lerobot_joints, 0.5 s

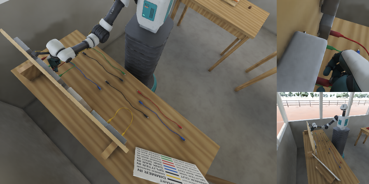R joints 44 14 63 -12 -93 109, 611 -424 172, 46 17 -87, -31 -89 -34, 13, tips 17 27 107, 17 67 108, 6 43 72, -10 41 62, -21 39 57. Torso joints 427. Base. Camera 826 226 1009, -38 -8 -92, -44 89 11
{"j1.pos": 44.4, "j2.pos": 13.8, "j3.pos": 62.5, "j4.pos": -11.7, "j5.pos": -92.8, "j6.pos": 109.4, "grip.pos": 14, "thumb_x.pos": 17.2, "thumb_y.pos": 26.7, "thumb_z.pos": 106.6, "index_x.pos": 17.3, "index_y.pos": 66.9, "index_z.pos": 107.9, "middle_x.pos": 6.4, "middle_y.pos": 43.4, "middle_z.pos": 72.3, "ring_x.pos": -9.7, "ring_y.pos": 40.9, "ring_z.pos": 61.5, "little_x.pos": -21.2, "little_y.pos": 39.0, "little_z.pos": 56.7, "t1.pos": 426.8, "forward.pos": 0.0, "left.pos": 0.0, "turn_left.pos": 0.0}

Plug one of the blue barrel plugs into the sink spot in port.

{"j1.pos": 39.2, "j2.pos": 17.1, "j3.pos": 78.4, "j4.pos": -9.6, "j5.pos": -100.4, "j6.pos": 103.1, "grip.pos": 14, "thumb_x.pos": 16.8, "thumb_y.pos": 26.7, "thumb_z.pos": 106.5, "index_x.pos": 17.3, "index_y.pos": 66.8, "index_z.pos": 107.9, "middle_x.pos": 6.4, "middle_y.pos": 43.4, "middle_z.pos": 74.3, "ring_x.pos": -9.7, "ring_y.pos": 40.9, "ring_z.pos": 65.0, "little_x.pos": -21.3, "little_y.pos": 39.2, "little_z.pos": 60.0, "t1.pos": 426.8, "forward.pos": 0.0, "left.pos": 0.0, "turn_left.pos": 0.0}
